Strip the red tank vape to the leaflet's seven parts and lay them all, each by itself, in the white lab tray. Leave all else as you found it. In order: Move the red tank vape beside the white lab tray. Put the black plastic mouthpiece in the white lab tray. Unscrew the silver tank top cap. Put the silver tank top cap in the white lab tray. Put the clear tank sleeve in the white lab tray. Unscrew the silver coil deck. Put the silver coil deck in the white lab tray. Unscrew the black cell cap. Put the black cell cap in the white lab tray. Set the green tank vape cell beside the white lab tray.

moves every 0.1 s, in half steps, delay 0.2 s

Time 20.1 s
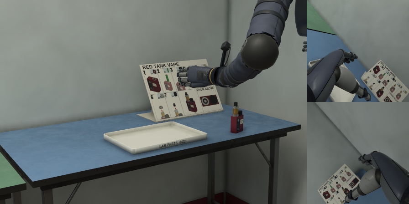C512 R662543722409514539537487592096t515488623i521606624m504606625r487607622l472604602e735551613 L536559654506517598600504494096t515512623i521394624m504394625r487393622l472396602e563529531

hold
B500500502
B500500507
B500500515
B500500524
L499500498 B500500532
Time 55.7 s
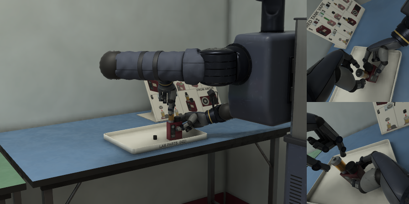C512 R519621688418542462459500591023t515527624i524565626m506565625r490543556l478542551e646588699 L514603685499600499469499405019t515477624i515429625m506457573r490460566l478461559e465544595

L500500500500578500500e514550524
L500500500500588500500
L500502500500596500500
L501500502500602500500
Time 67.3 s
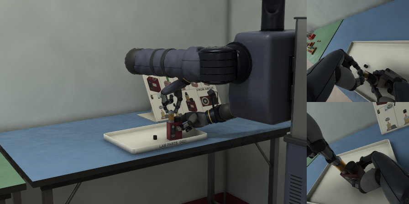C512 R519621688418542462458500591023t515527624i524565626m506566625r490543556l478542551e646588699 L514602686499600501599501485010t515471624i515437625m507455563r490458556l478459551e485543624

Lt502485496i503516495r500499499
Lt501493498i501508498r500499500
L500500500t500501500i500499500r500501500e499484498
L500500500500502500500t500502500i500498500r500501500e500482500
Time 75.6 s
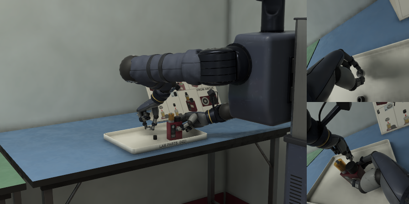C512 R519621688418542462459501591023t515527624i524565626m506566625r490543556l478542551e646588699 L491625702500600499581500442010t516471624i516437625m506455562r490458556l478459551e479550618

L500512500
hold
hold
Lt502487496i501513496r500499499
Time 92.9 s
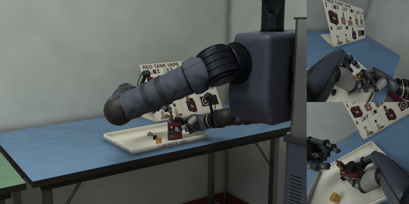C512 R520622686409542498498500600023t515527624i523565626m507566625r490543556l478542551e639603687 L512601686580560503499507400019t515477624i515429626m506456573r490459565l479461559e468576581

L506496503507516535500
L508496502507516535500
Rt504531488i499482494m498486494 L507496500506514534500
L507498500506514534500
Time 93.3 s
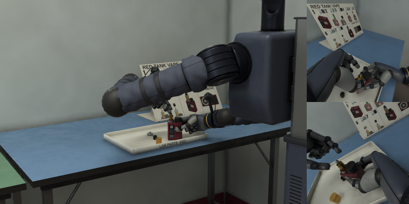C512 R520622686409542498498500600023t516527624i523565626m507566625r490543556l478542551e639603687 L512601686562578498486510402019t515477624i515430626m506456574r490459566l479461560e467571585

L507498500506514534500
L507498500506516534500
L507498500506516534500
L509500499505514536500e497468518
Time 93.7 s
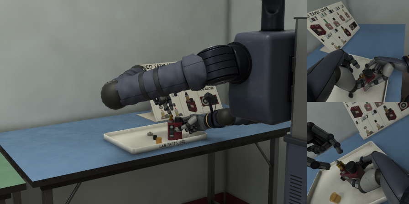C512 R520622686409542498498500600023t516527624i525565626m505566625r490543556l478542551e639603687 L513601686538593497471508405019t515477624i515430626m506456574r490459566l479461560e466564589

L509500499507514535500
L507502500506516534500
L506510499504514530500
L504520500503508521500
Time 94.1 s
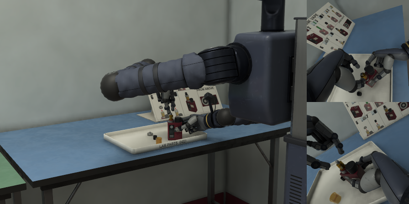C512 R520622686409542498498500600023t516527624i525565626m505566625r490543556l478542551e639604687 L513602686516599498461504408019t515477624i515430626m506456574r490459566l479461560e465560592

L504524500
L500518500501502502500
hold
hold
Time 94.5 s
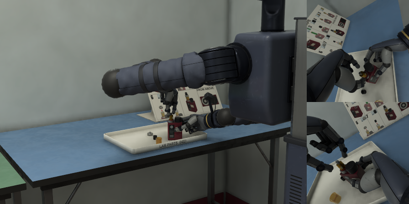C512 R520622686409542498498500600023t516527624i525565626m505566625r490543556l478542551e639604687 L514605686500600500454500411019t515477624i515430626m506456574r490459566l479461560e466559594

hold
L501500497t500497501i500506500
L501500495
Lt500496500i500506499
Lt500495500i500506500
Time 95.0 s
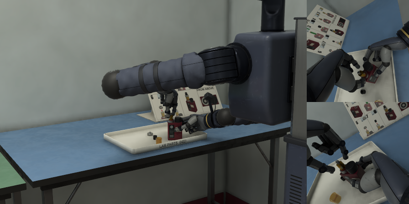C512 R520622686409542498498500600023t516527624i525565626m505566625r490543556l478542551e639604687 L514606686500600500454500411016t515475624i515432626m506456574r490459566l479461560e466559594

L500500500500498500500t500495500i500505500
Lt500496500i500505500
Lt500495500i500501500
L500500500t499495500
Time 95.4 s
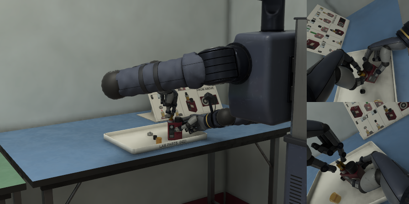C512 R520622686409542498498500600023t516527624i525565626m505566625r490543556l478542551e639604687 L514606686500600500454500411008t515470625i515438626m506456574r490459566l479461560e466559593

Lt499495500
Lt500497499i501507498
Lt501489496i502515495m500501498r500500498l500500498
L500500500500498500500t502482493i504522492m500500497r500500497l501500497
L500500500500490500500t502479492i504522491m500500497
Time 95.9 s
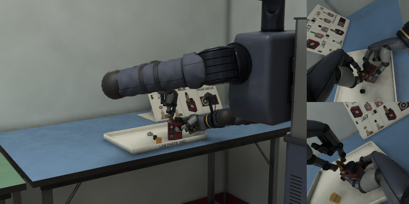C512 R520622686409542498498500600023t516527624i525565626m505566625r490543556l478542551e639604687 L514606686500600500454500411004t515467625i515440626m506456574r490459565l479461559e466559593

L500498500500480500500i504522491m500500497r500500497l501499497
L502498499500464500500m500500497r500500497
L502500499500448500500m500500497l500500498
L502500499500434500500t504480493m500500497r500500497l500500498
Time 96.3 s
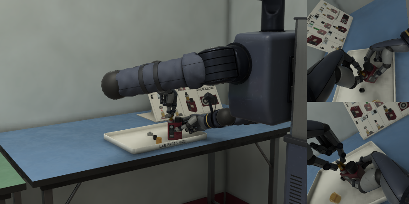C512 R520622686409542498498500600023t516527624i525565626m505566625r490543556l478542551e639604687 L514606686500600500464500407002t515466624i521441626m507456570r490459562l479461556e466559593

L502500499500424500500t507480493i496521491m500500497l500500498
L503498501500412500500e523512544
L501498502500402500500t512480493m500500497r500499498l500499498
L498500501498398501500t511485495i502514495m500500497
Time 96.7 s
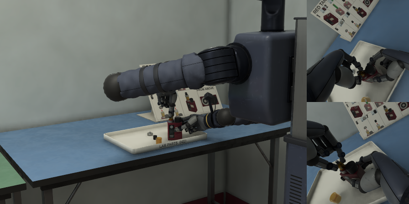C512 R519621686409542498498500600023t516527624i525565626m505566625r490543556l478542551e639604687 L514606685501600500514500401001t510465624i518442626m507456566r490460559l479460553e467561595

L500500500498398501500t508482494i503516494m500499498e551516577
Rt503531488i496481493m500487494 L502500499498400501500t503480492i503518493m500499498r499499499l500499499e557508578
L503500501498402501500t502479492i504520492r499499499e555482579
L503500501498408501500t501479492l500499499e548462571
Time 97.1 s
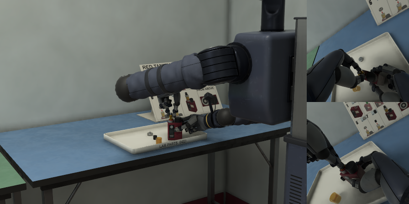C512 R520622686409542498498500600023t516527624i525565626m505566625r490543556l478542551e639603687 L514606686501600500582500443003t519466624i516441626m507455563r490458557l479459552e478565612

L502500499498422501500r500499499e538452557
L500500500498454501500i501521491
Le511484515
Lt504486495i499515494
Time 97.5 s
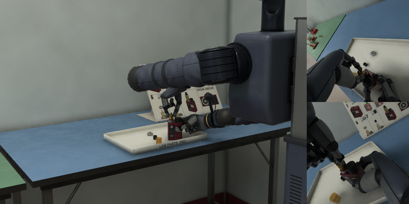C512 R520622686409542498498500600023t515527624i524565626m506566625r490543556l478542551e639604687 L514606686500600500600500493003t516466624i519441626m507455562r490457556l478458551e486558624

L499500498500500500500t503491497i500509497
hold
R500500500 L500500500
Lt501493498i501507498
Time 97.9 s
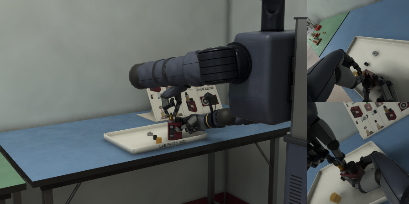C512 R520621686409542498498500600023t515527624i524565626m506566625r490543556l478542551e639603687 L514606686500600500600501494004t518467624i516441626m507455562r490457556l478458551e486557624

Lt500497499i500502499e498490501
Lt500501500i500499500
L500500500500504500500t500502500i500498500e495484499
L500500500500512500500t500503500i499497500e492474498
L500498500500540500500t500504500i499496500e474452483
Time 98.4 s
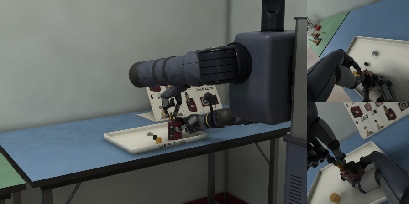C512 R520621686409542498498500600023t515527624i524565626m506566625r490543556l478542551e639603687 L514606686500600500600500494006t518468624i515439626m507455562r490457556l478458551e486555624

L500498500500570500500t499504500i500496500m500501505r500500503l500502504
L499498498499592498500t498502500m500501504r500501504l500501503e446466443
L501500497499604498500m500501508r500502507l501502506
L499500498502608499500m500500504r500501504
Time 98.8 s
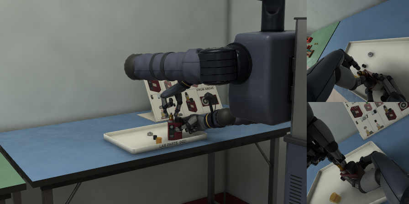C512 R520621686409542498498500600023t515527624i524565626m506566625r490543556l478542551e639603687 L514606686499600500591500459012t517472624i515435626m507456565r490457557l478459553e478547617

L500500500502608499500t499500500m500500502r500499503l500500503
L500498500500606500500m500500502r500500502l500500502
L500498500500604500500r500500502l500500502
L500500500502592499500m499499503e480484458
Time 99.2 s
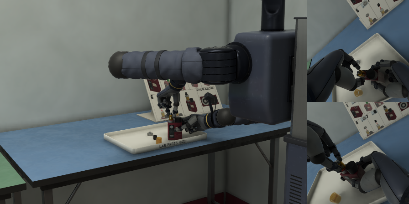C512 R520621686409542498498500600023t515527624i524565626m506566625r490543556l478542551e639603687 L514606686500600499535499407012t515472624i515434626m507456569r490458563l478460557e468545602

L498500501501580497500m499500502r500501501
L498498501501574497500m500500502r500501501
L499498503501570497500m500500502
L499498503502570499500r500500501
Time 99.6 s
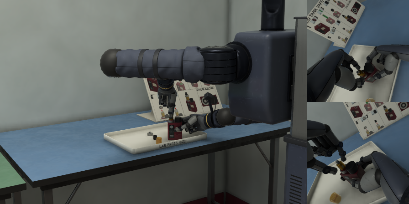C512 R520621686409542498498500600023t515527624i524565626m506566625r490543556l478542551e639603686 L514606685499600499478499402012t515472624i516434626m506456572r490459565l478461559e465542596

L500500500502572499500r500500501e508552514
L500500500500580500500e518574527
L500502500500594500500
L498500501500604500500
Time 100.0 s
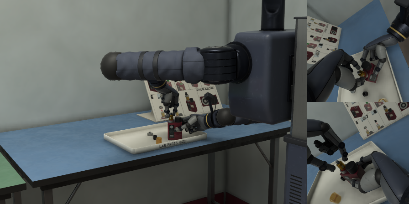C512 R520622686409542498498500600023t515527624i524565626m506566625r490543556l478542551e639604687 L514606685500600500427500431012t515472624i516434626m506456574r490460566l478461559e467551599

L501500502500608500500
L503500501500600500500
L502500499498590501500
L499500498499560503500
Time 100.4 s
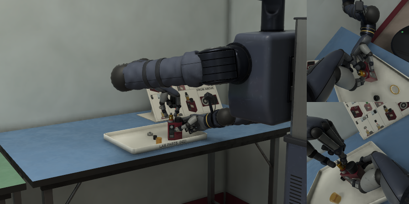C512 R520621686409542498498500600023t515527624i524565626m506566625r490543556l478542551e639604687 L514606686501600501400501499012t515472624i516434626m506456574r490460566l478461559e477556614

L500500500499526503500
L497500499
hold
hold
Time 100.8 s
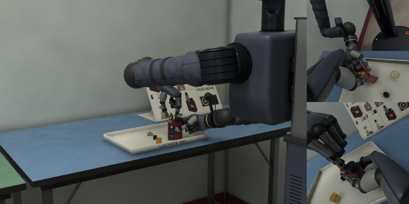C512 R520621686409542498498500600023t515527624i524565626m506566625r490543556l478542551e639604687 L514606686501600500406501533012t515472624i516434626m506456574r490460566l478461559e482556620

hold
hold
L498500501
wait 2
Lt500498500i500503500
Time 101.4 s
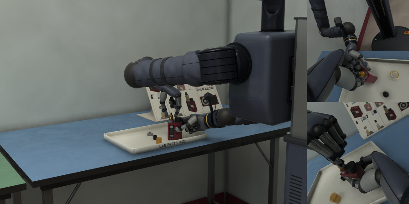C512 R520621686409542498498500600023t515527624i524565626m506566625r490543556l478542551e639604687 L514606686500600500406500533012t515472624i516434626m506456574r490460566l478461559e482555621

Lt500495500i500506500
Li500507500
Lt500496500i501507500
Rm500488495 Lt500496500i500502499
L499502498t499500500i501504499
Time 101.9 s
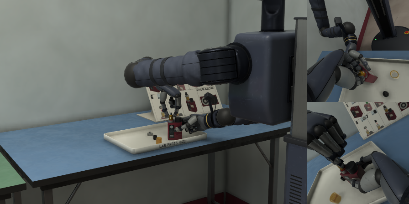C512 R520621686409542498498500600023t515527624i524565626m506566625r490543556l478542551e639604687 L514606686500600500406500533006t515468624i515439626m506456574r490460566l478461559e482555621

Lt500494498i501509497r500500499
L500500500500496500500t501489496i502516495m500500497r500500497l501500498e496494498
L500500500500484500500t502484495i503519494e487494486
L500500500500466500500m500500497r500500497l501500497
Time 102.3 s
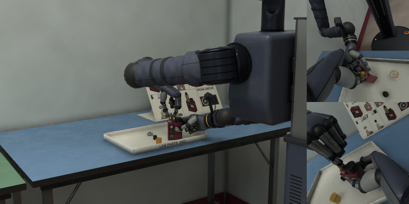C512 R520621686409542498498500600023t515527624i524565626m506566625r490543556l478542551e639604687 L514606686500600500406500533004t515467624i516440626m506456574r490460566l478461559e482555621

L499500498500444500500i503517494m500500497r500500497
L497500499500424500500m500500497l500500498
L497500499502408499500m500500497r500500497l500500498e448500426
L497500499502400499500
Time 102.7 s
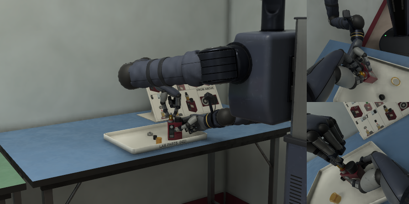C512 R519621686409542498498500600023t515527624i524565626m506566625r490543556l478542551e639603687 L514606686500600499400500495003t514467624i517442626m506456569r490460562l479460556e475556612

L499500498502404499500t504484495i502516494m500500497r500500497l500499498
L500500500500410500500
L500500500500414500500m500500497r500499498l500499498e479464464
L500500500502418499500e486470476
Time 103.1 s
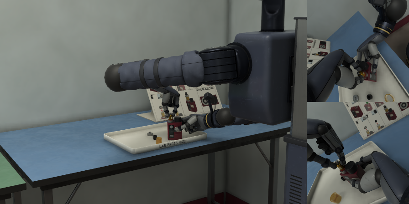C512 R519621686409542498498500600023t515527624i524565626m506566625r490543556l478542551e639603687 L514606685500600500421500439003t514467624i516442626m506456567r490460559l479460554e468554600

L499500498502422499500t504484495m500500497r500499498l500499498e493490483
L499500498500420500500
L500500500500418500500
L501500502500412500500m500499499r499498499
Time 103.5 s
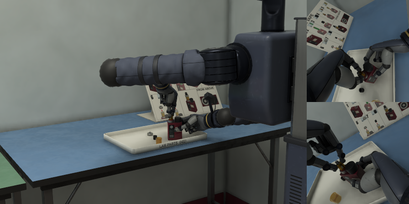C512 R519621686409542498498500600023t515527624i524565626m506566625r490543556l478542551e639604687 L514606685500600500469500405004t515467624i516442626m506456564r490459557l478459552e465550594

L500500500500404500500
L500500500500398500500e531512561
L500500500498396501500
L501500502498396501500
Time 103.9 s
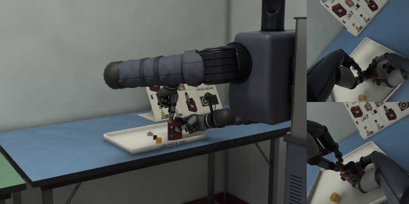C512 R519621686409542498498500600023t515527624i524565626m506566625r490543556l478542551e639603687 L514606685501600500543500410004t515467624i516442626m506455562r490457556l478458551e469553603

L501500502498396501500e560522579
L502500499498400501500e558490575
L502500499498410501500e555458570
L502500499498432501500e542452552
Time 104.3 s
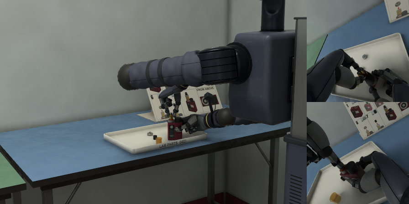C512 R520621686409542498498500600023t515527624i524565626m506566625r490543556l478542551e639603687 L514606686501600501589500455004t515467624i516442626m506455562r490457556l478458551e477556614

L502500499498466501500t504483494i502515494
L500500500
L500500500499500498500
hold
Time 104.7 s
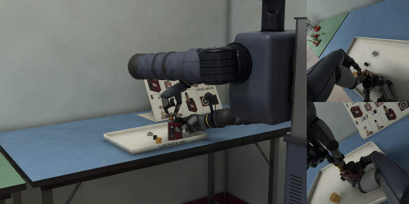C512 R520621686409542498498500600023t515527624i524565626m506566625r490543556l478542551e639603687 L514606685499600500600501493004t515467624i516442626m506455562r490457556l478458551e485549625

Lt502491497i501509497
Lt500499500i500501500e501490502
L500500500500502500500t500502500i500499500e497480499
L500500500500504500500t500503500i500498500e497480499
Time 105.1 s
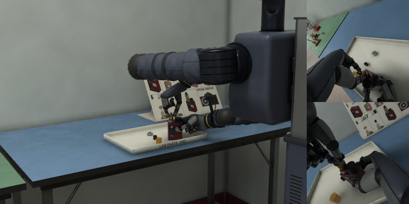C512 R520621686409542498498500600023t515527624i524565626m506566625r490543556l478542551e639603687 L514606686500600500600500493004t516467624i516441626m506455562r490457556l478458551e485549625

L500500500500522500500t500504500i500497500e487478489
L500500500500552500500t500505500i499493499m500500502r500501502l500501501
L499500498500580500500t500502500m500500504r500502504l500501504
L499498498500596500500i500497499m500502508r500501503l500501503
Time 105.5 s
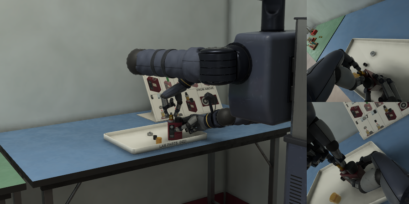C512 R520622686409542498498500600023t515527624i524565626m506566625r490543556l478542551e639604687 L514606686500600500598500481010t515471624i516438626m506455562r490457556l478458551e485545624

L499498498500604500500m500501504r500501506l501501505
L500500500500608500500i500501500m500502505
L500500500502606499500m500501504r500500504l500500503e451490420
L500498500502602499500r500500502l500500502
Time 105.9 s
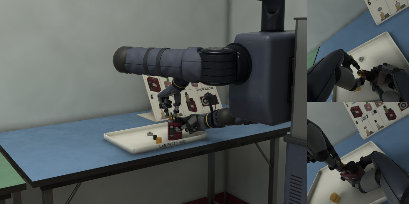C512 R520621686409542498498500600023t515527624i524565626m506566625r490543556l478542551e639604687 L514606685500600499562500422012t515472624i515433625m506456569r490459561l478460556e474542612

L499498498502596499500r500500502
L498500501501584497500m500499502
L498500501501572497500l501500501
L498500501502566499500r500501501
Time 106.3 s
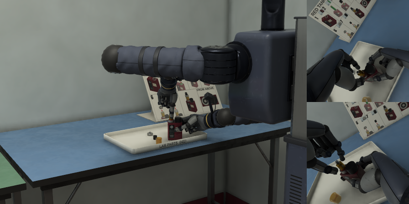C512 R520621686409542498498500600023t515527624i524565626m506566625r490543556l478542551e639603686 L514606685499600499488499401012t515472624i515434625m507457573r490459565l478460558e466539597

L498498501500566500500
Rt505531488 L499498503500566500500l500501501
L499498503502568499500e505554513
Re499504503 L500502500500580500500e513582522
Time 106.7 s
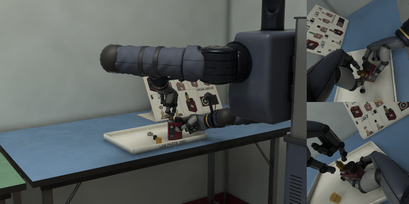C512 R520621686409542498498500600023t515527624i524565626m506566625r490543556l478542551e639603686 L514606685499600500448499415012t515472624i515434625m507457574r490460566l479460559e465539596

L500502500500594500500
L500500500500602500500
L502502499500606500500
L503500501500600500500
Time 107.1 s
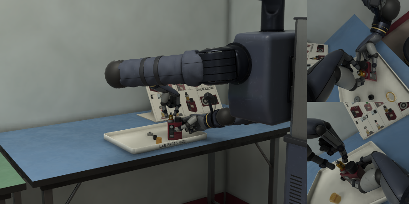C512 R519622686409542498498500600023t516527624i524565626m506566625r490543556l478542551e639603687 L513606686500600500408500460012t515472624i515434625m507457574r490460566l478461560e468552602

L500500500498590501500e558490575
L500500500499560503500
L500498500499526503500
hold
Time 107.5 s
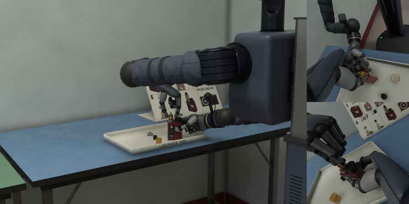C512 R520622686409542498498500600023t516527624i524565626m506566625r490543556l478542551e639603687 L514606686501600500405501530012t515472624i515434625m507457574r490460566l478461560e481553620

hold
Lt500499500i500501500
Lt499496500i500504500
L498500501
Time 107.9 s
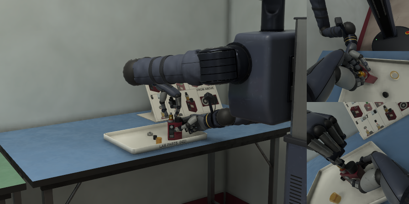C512 R520622686409542498498500600023t516527624i524565626m506566625r490543556l478542551e639603687 L514606685500600500405500532012t515472624i515434625m507457574r490460566l478461560e482553620

Lt500496500i500505500
L500500500t500496500i500505500
Lt500496500
Lt500501500i500501500
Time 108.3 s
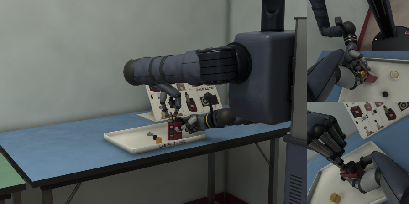C512 R520622686409542498498500600023t516527624i524565626m506566625r490543556l478542551e639603687 L514606686500600500405500532005t515468624i515438626m507457574r490460566l478461560e482553621

L500500500500496500500t501495498i501506498l501500499
L500500500500482500500t501489496i502512496m500500497r500500497l501500497
L499500498500466500500t502484495i503515494
L499500498500444500500m500500497r500500497
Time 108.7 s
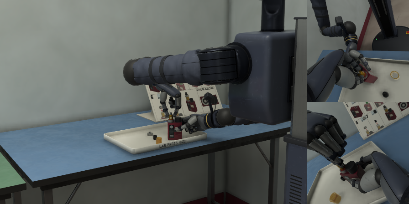C512 R520622686409542498498500600023t516527624i524565626m506566625r490543556l478542551e639603687 L514606686500600500405500530004t515467624i516440625m507457574r490460566l479461559e482553620

L499500498502426499500i502514495m500500497r500500497l501499497e452500438
L497500499502410499500m500500497
L497498499500402500500m500500497r500500497
L500500500500404500500m500500497r500500497l500500498e462476434
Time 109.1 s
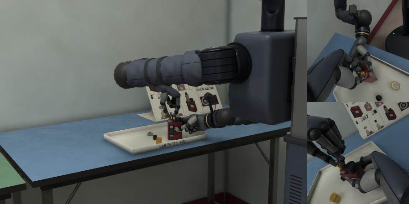C512 R520622686409542498498500600023t516527624i524565626m506566625r490543556l478542551e639603687 L514606686500600500401500486003t514466624i516441625m507456570r490460562l479461556e474554611

L500500500502412499500e470454448
L500498500502420499500t504486495m500500497r500499497l500500498
L500500500502424499500
Re500500500 L500500500502428499500m500500497l500499498e494490485
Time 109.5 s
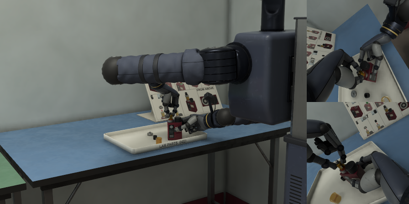C512 R519622686409542498498500600023t516527624i524565626m506566625r490543556l478542551e639603687 L514606686500600500437500423003t514466624i516440625m507456566r490460559l479460553e465546597

L501500497500426500500
L500500500500422500500m500499498r500499499l500499499
L501500502500418500500
L501500502500410500500
